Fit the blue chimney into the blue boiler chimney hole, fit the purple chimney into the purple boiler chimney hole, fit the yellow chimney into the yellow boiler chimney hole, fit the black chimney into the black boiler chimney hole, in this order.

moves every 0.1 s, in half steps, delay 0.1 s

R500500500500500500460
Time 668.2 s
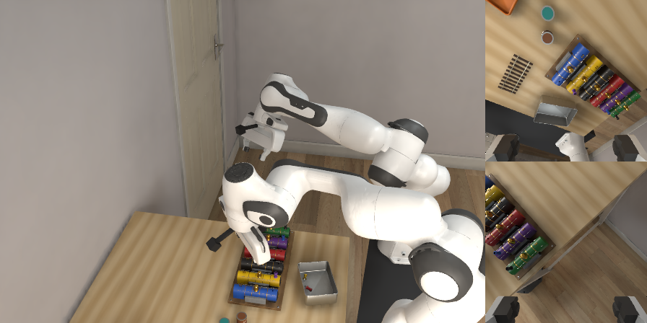C534 R507749629466586462442512580080e611709567 L501743508506598519454486588080e602684439

R504504493500500500460
R508510483499498502460
R518520468498496507500
R528532452496494509463
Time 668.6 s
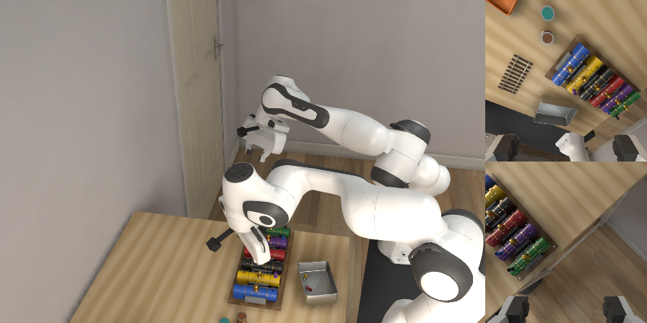C534 R509751625465585461440512579042e615709564 L501743508506598519454486588080e602684439

R536538436495492512500e554522456
R538544429496492514500e561528451
R541546426496492514500e570528455
R543548425493492512500e573526463
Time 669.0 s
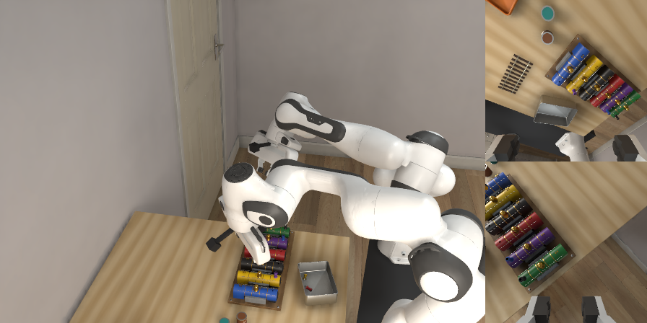C534 R517761610459580456434508575026e629715554 L501743508506598519454486588080e602684439

R541548426493492512500e574528468
R541548426496490514500e578528474
R543550423496490514500e579530479
R540552428495492512500e577530484
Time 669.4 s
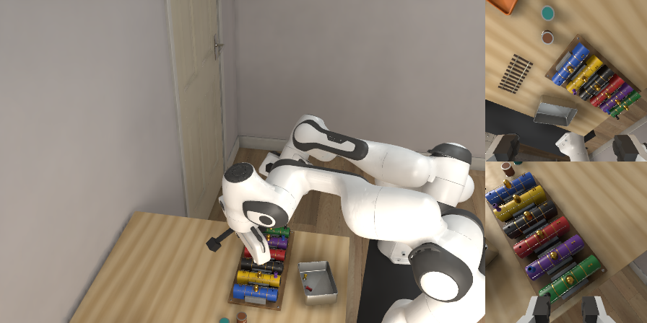C534 R527772593454573449429504570026e646721548 L501743508506598519454486588080e602684439

R536554436495492512500e566526492
R532556445494494510500e555520497
R524548460496496507500e537514500
R514534475499496504500e521508500
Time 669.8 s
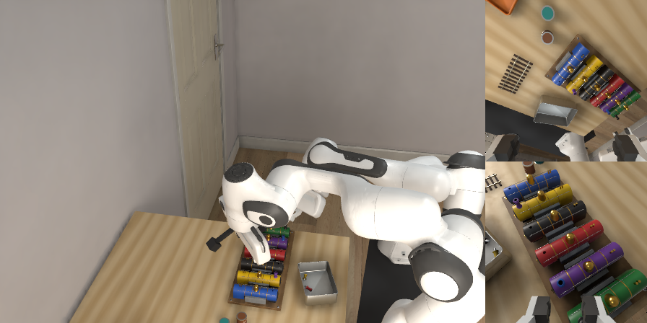C534 R534784581451567445425500567026e659726547 L501743508506598519454486588080e602684439

R507518488e508504500
R503506495
hold
R500500500
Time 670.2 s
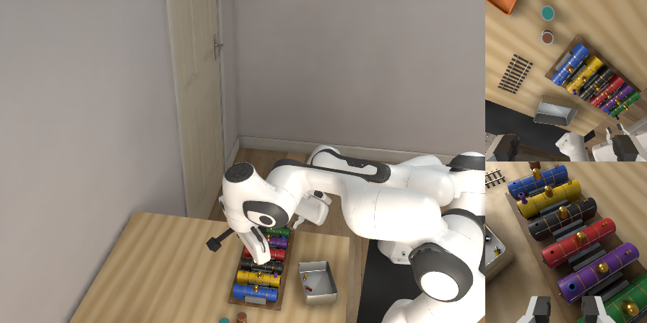C534 R535786579451567444425500566026e660727547 L501743508506598519454486588080e602684439

hold
R496508499
R490520494
R483534490e476500494
R478546490e466504491
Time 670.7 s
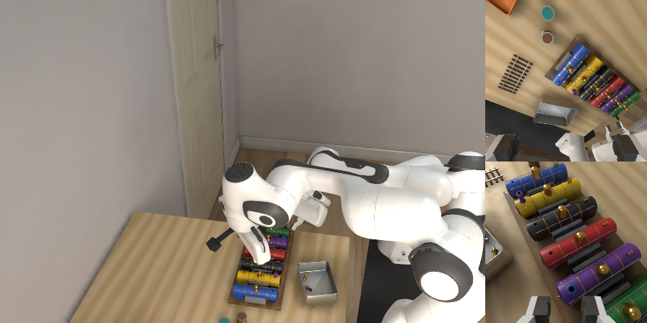C534 R534788579451567444425500566026e658726547 L501743508506598519454486588080e602684439

R481544491e469506492
R490536494498500501474e480504495
R497522497
R498510499
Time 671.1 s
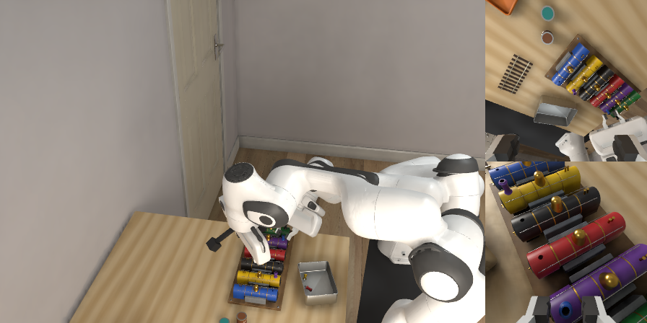C534 R530797577451567444425500566026e652727545 L501743508506598519454486588080e602684439

hold
hold
hold
hold
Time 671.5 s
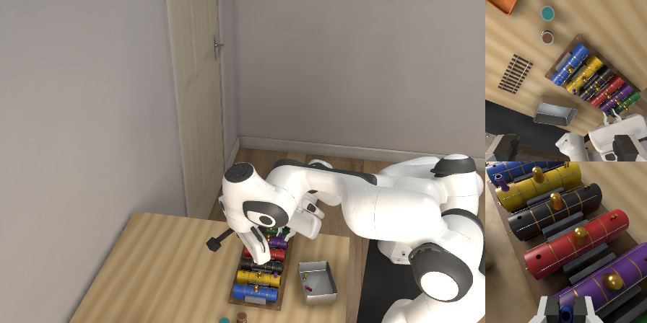C534 R530799576451567444425500566011e651727545 L501743508506598519454486588080e602684439

R500500500501500498500
R500500500500500494500
R500494500498500494500
R500486500499500496500
R500474500
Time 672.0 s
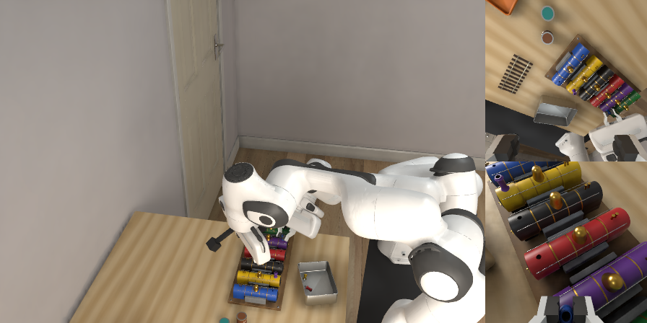C534 R529798576453568443425503566011e650726545 L501743508506598519454486588080e602684439

R500464500e515500502
R497458482e525506499
R492460450501500502500e534508501
R487472425e539514499
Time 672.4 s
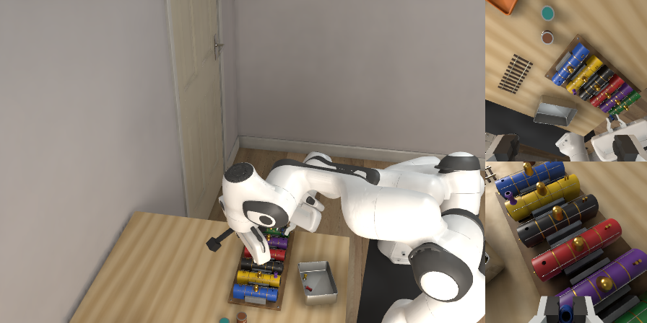C534 R529791575454568444425504566011e654726546 L501743508506598519454486588080e602684439

R486488408501500504500e534520496
R484498399e530522496
R485500396499500504500e521524494
R484502399e517524493
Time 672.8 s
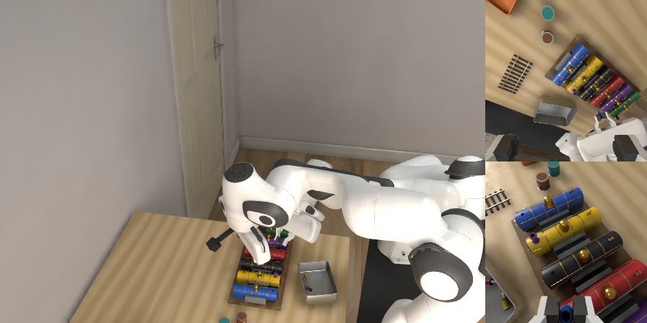C534 R526787556453568444425502566011e661730545 L501743508506598519454486588080e602684439

R486502400e510524493
R486510406501500502500e506524490
R488520414501500504500e499526490
R490524434e495524491
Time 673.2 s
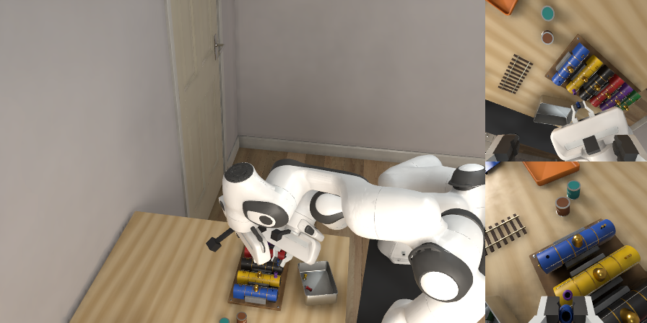C534 R523789531452568445425501566011e663737543 L501743508506598519454486588080e602684439

R494520458e496518493
R496512480
R498506494
hold
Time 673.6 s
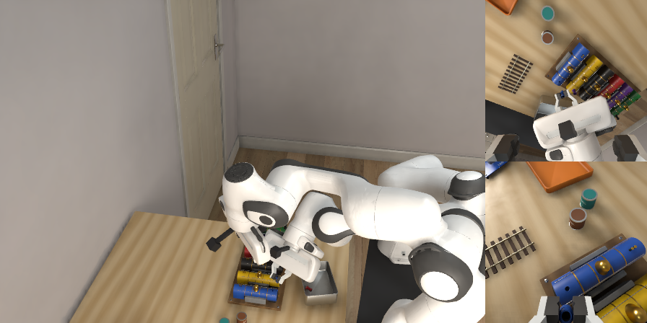C534 R522792523451567444425500566011e663739542 L501743508506598519454486588080e602684439

hold
R498500501
R490506493
R483512484
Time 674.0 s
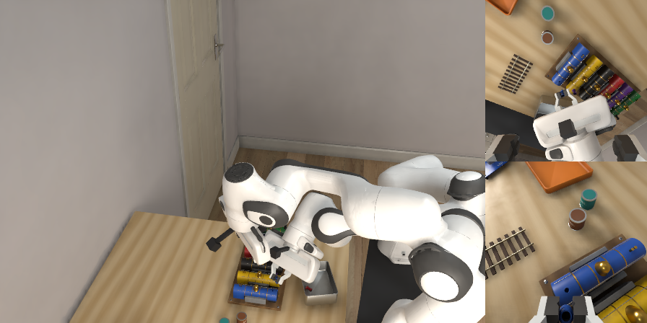C534 R521792523451567444425500566011e662739542 L501743508506598519454486588080e602684439

R485512484
R491506490499500502500
R495506495
R498510499
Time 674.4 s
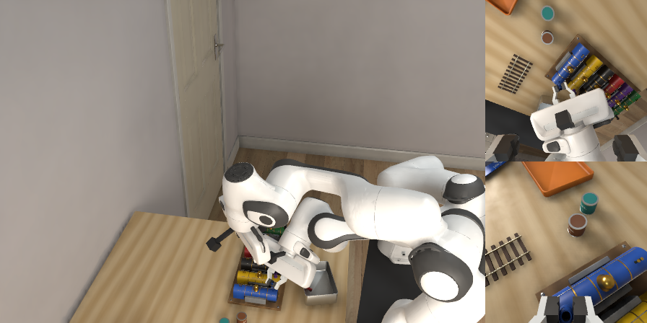C534 R518795520450566444425499566011e659741541 L501743508506598519454486588080e602684439

R500510500
R501510502
R501510502e499510498
R500510500e499510496
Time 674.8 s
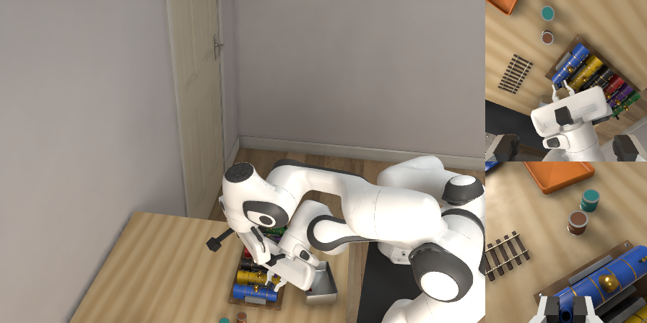C534 R518797520450566444425500566011e659742540 L501743508506598519454486588080e602684439

R500512500e499508498
R500512500
hold
hold
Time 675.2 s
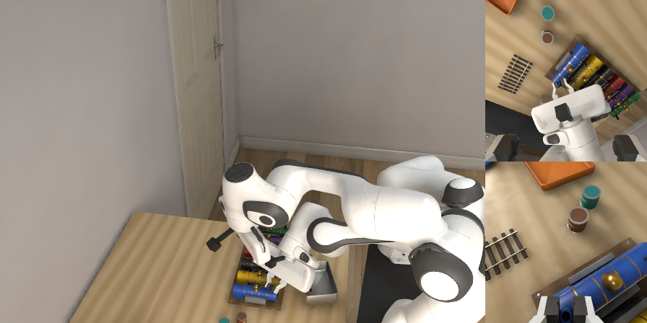C534 R518799520450566444425499566011e659743540 L501743508506598519454486588080e602684439

R500502500501500498515
R500500500
R500500500500500500500
hold
hold
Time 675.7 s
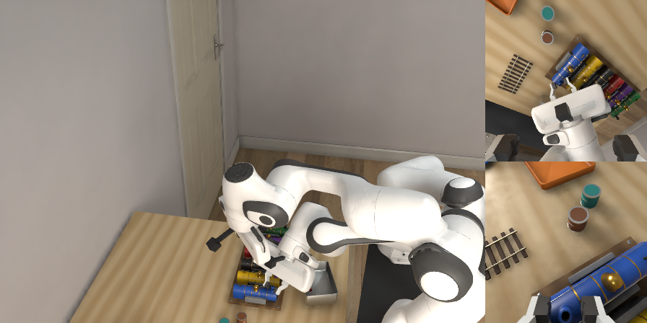C534 R518799520450567444425499566026e659743540 L501743508506598519454486588080e602684439

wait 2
R500498500
R500486500
R501472504500498500500
R507462519500492500500
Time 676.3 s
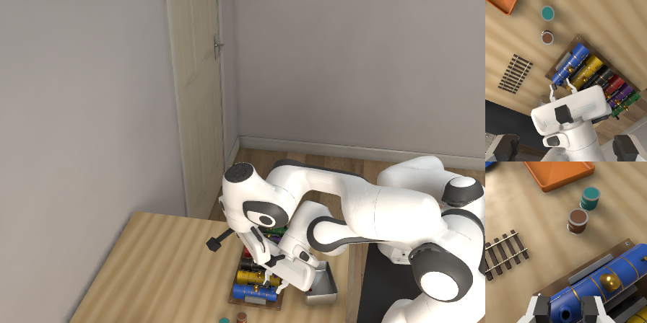C534 R518797520451566444425500566026e659742540 L501743508506598519454486588080e602684439

R513460540500486500500e503472510
R519478561499484498500e501472510
R524500570499484498500e496474509
R518508557e495482505
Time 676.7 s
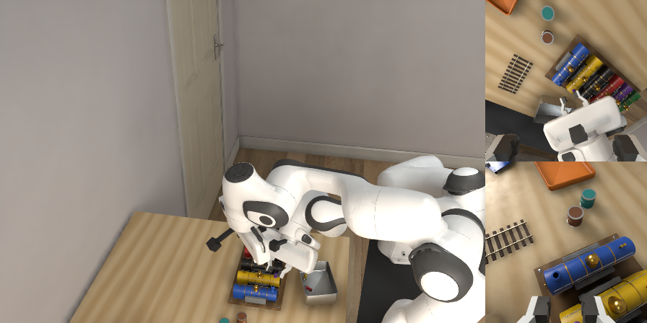C534 R522791532458566438418500557026e659735543 L501743508506598519454486588080e602684439

R512508536e499492502
R507504517502498499500
hold
hold
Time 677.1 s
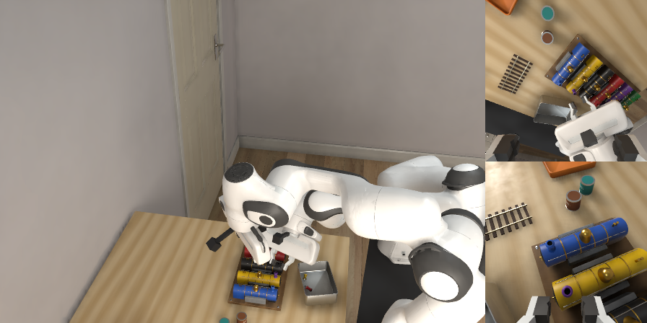C534 R524792537459567438417500555026e659734543 L501743508506598519454486588080e602684439

hold
R497508497
R491514492 L500500500
R488520487
R489526484
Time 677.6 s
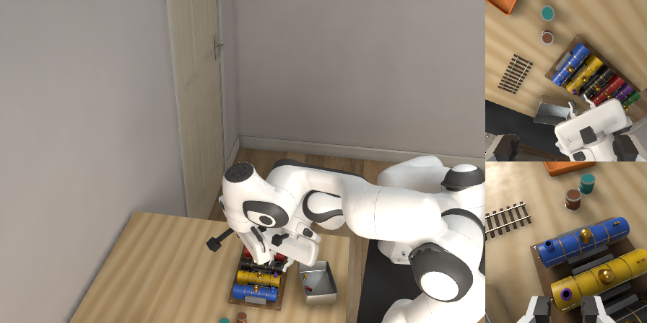C534 R523793536459567438417500555026e658734543 L501743508506598519454486588080e602684439

R493524490
R496518495500502500474
R499510498
Re499508498
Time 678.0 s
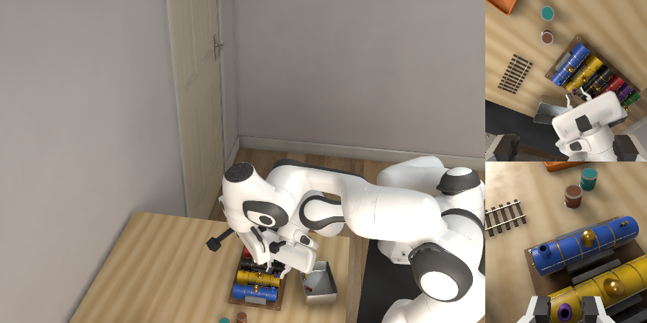C534 R521798534459567438417500556026e656736542 L501743508506598519454486588080e602684439

hold
R500500500
hold
hold
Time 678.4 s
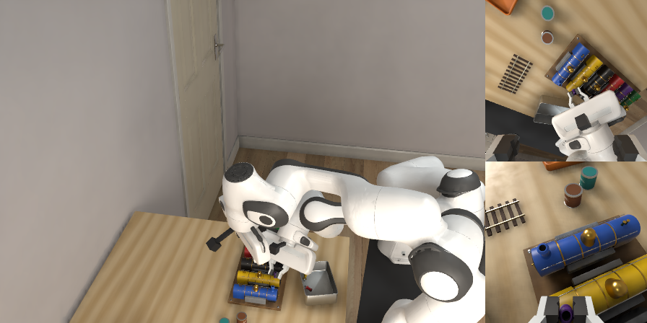C534 R521799534458567438417500556011e656737541 L501743508506598519454486588080e602684439

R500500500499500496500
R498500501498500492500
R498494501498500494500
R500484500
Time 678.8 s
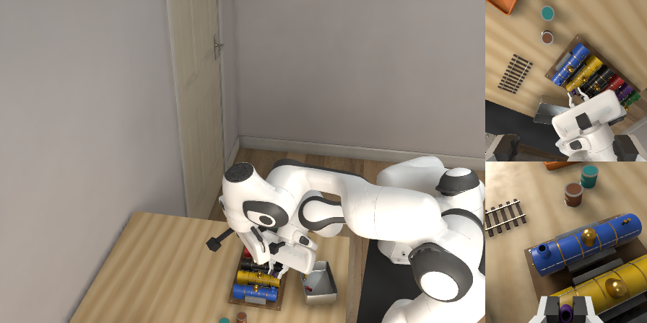C534 R521799534461568438417503556011e654735542 L501743508506598519454486588080e602684439

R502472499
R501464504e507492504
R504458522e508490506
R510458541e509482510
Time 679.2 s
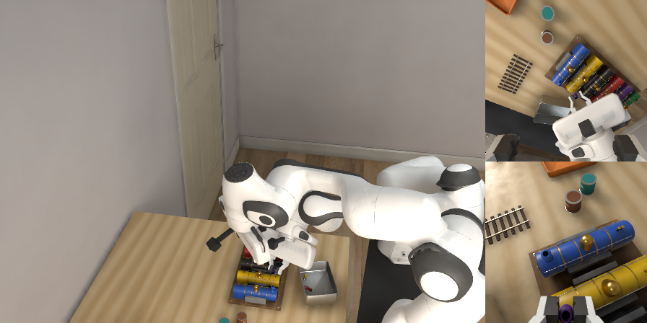C534 R521793534461568438417503556011e656734542 L501743508506598519454486588080e602684439

R517474566501498502500e505480511
R522492583e500482508
R522500591501500502500e496482507
R522502593501500502500e491484507
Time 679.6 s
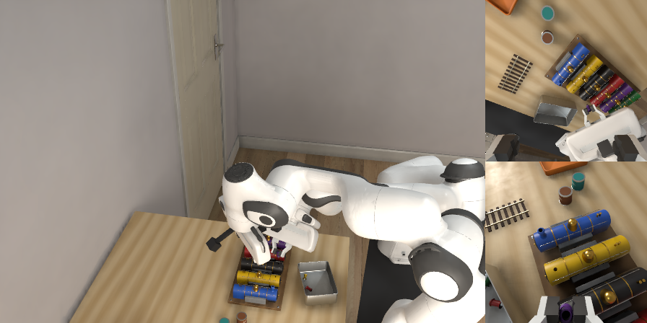C534 R525787548460567438417502555010e657730544 L501743508506598519454486588080e602684439

R522504593501500502500e485486504
R522506591e478486504
R519516580500500500500e472486504
R517524568e470490502
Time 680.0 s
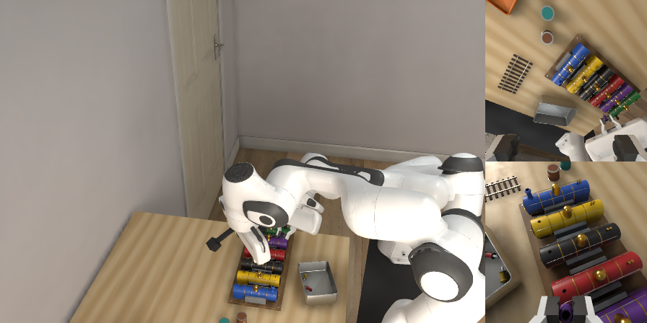C534 R530788571459567438417500555010e653726546 L501743508506598519454486588080e602684439

R512522549e473494501
R506516529
R501510512
hold
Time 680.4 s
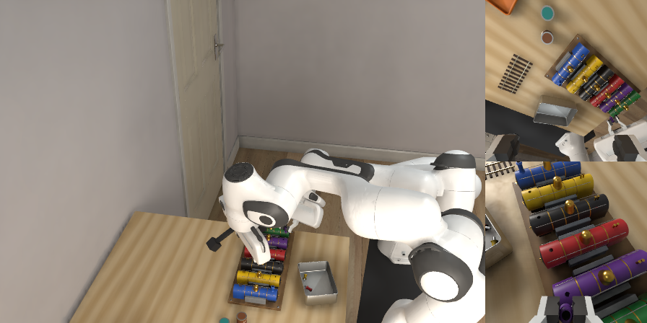C534 R532792580459567438417500555010e648724546 L501743508506598519454486588080e602684439

R500500500
hold
hold
R495506491502500501500
R489510482
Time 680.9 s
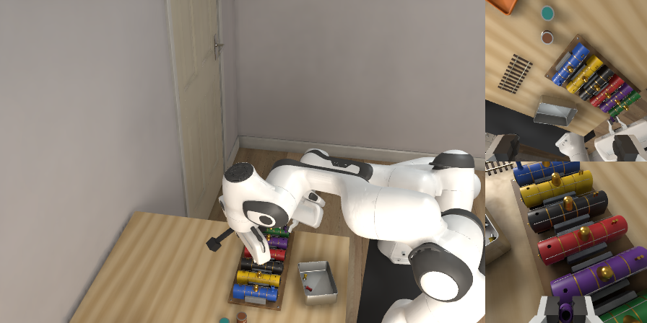C534 R532792580459567438417500555010e648724546 L501743508506598519454486588080e602684439

R489510482502500501500
R493508490
R498508494
R499508498
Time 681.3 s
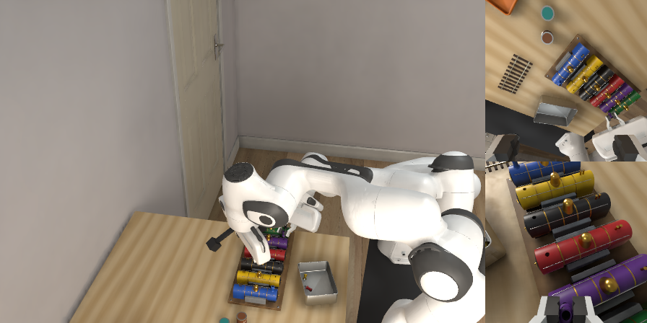C534 R530795577459568439417499555010e648725546 L501743508506598519454486588080e602684439

R500510500e497508497
R500510500
R500510500
R500510500
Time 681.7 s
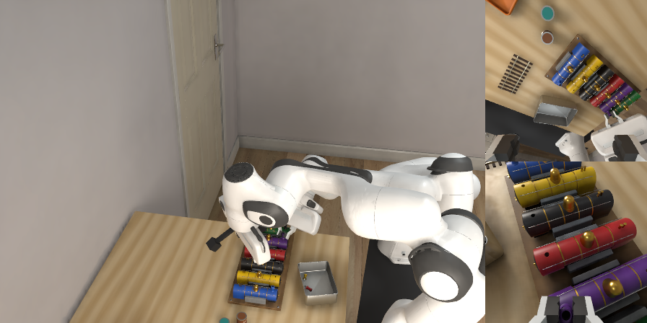C534 R530797576458568439417499555010e648726545 L501743508506598519454486588080e602684439

R500512500
R500510500
R501508502
hold
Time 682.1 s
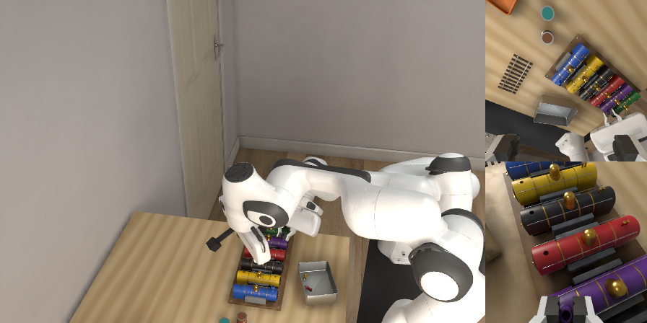C534 R530798576458567439417498555010e647726545 L501743508506598519454486588080e602684439

hold
R500506500501500498515 L500500500501516504500
R500504500 L500500500502536508500
L500500500503558512500
L500500500504576513500
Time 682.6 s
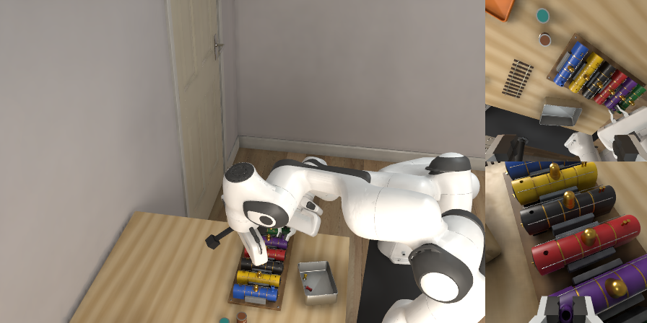C534 R530798576459568439417499555010e647726545 L501743508506598519467484593080e602684438

L500500500506584515500
L498500501507588517500
L500500500505588517500
R501498502 L500500500505588517500
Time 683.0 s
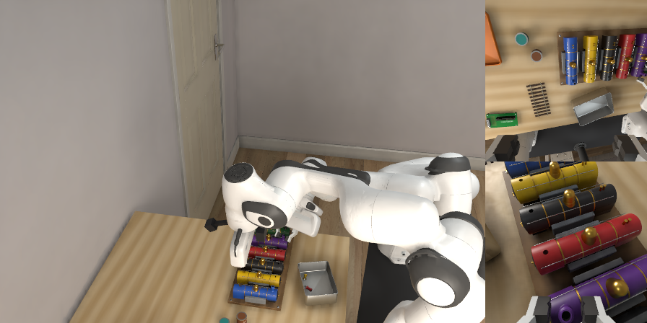C534 R530799576459568439417499555025e646726545 L501743508506598519532480593080e600684436

R500486500 L500500500505588517500
R500470500e515502500 L499500498505588517500
R501448504e519500501 L500500500507588517500
R506432513e520492505 L500500500507588517500
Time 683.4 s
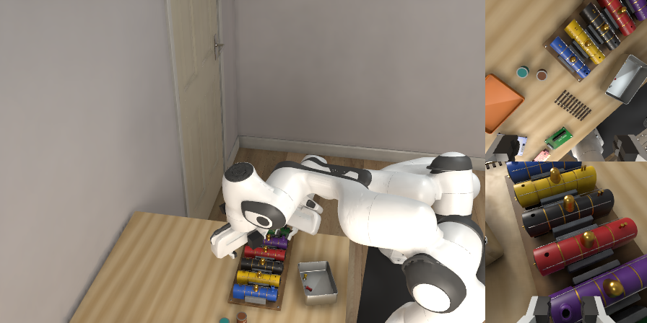C534 R530796577459568439417499556025e648726545 L501743508506598518586485548080e598684433

R512430536e511486509 L500500500505586517500
R517432560e496482509 L500500500504578515500
R520438569500500500500e486480510 L500500500505560511500
R521448565e482480509 L502500501504542507460
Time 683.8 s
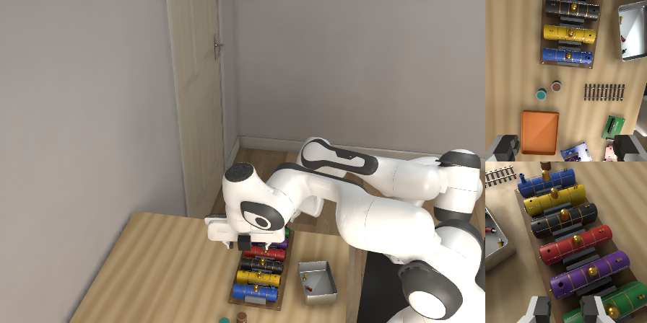C534 R533780584458568440417499556025e650724547 L501743508506598519598497483080e596684429

R516462548e484484509 L510508507502528506460
R508476529e487490506 L523518514497518503460
R502488514 L538530524494522502500
L551538531495532504460
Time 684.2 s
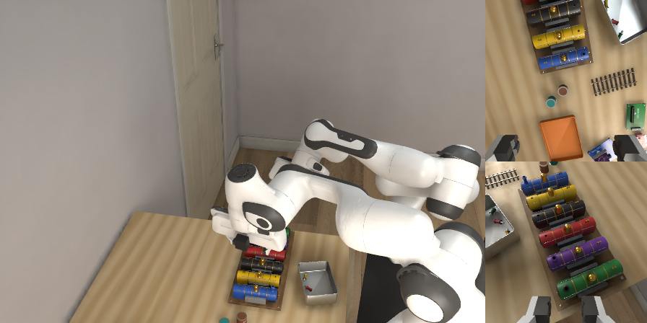C534 R536771595458568440417498556025e647721548 L504745510507598518591501458074e596685428

R500500500 L556544536495536504460
L558542535495536504466
L558544535495536504500
L555542534495534504500
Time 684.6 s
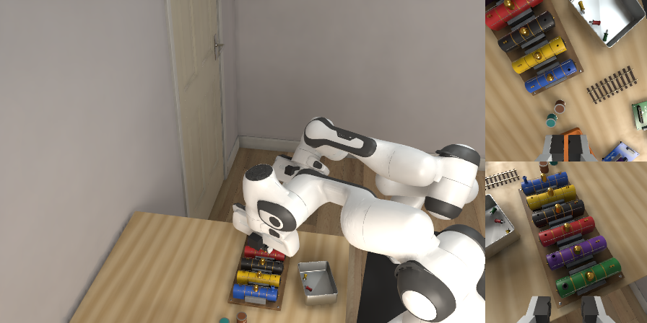C534 R536771595459568439417499555025e647720549 L516755517508599511576501435000e596685428

L556542536495534504500
L557544538497536503500
L558544535497536505500
L555544534498536507500
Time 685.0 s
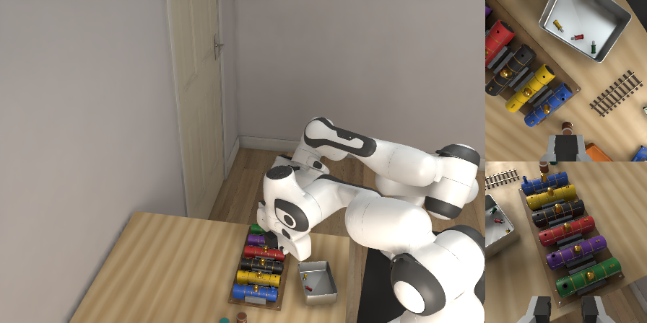C534 R536771595459568439417499555025e647720549 L530766527507600505552500415000e594684430

L556542536498536507500
L556544536497534505500
L556546536499534504500
L556548536499536504500
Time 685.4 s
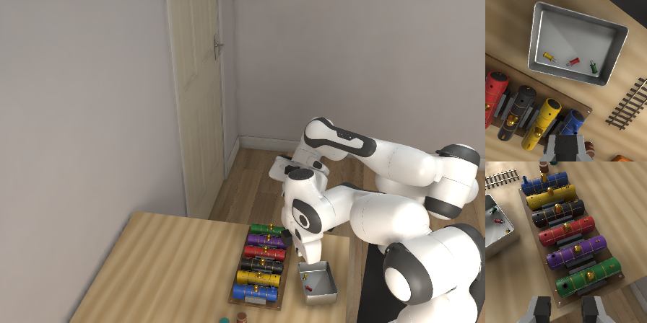C534 R536771595459568440417499555025e647720549 L541774534503600501530500404000e593684433

L554552535499534504500
L549554532501530502500
L538546523500524500500
L523530514500514500500
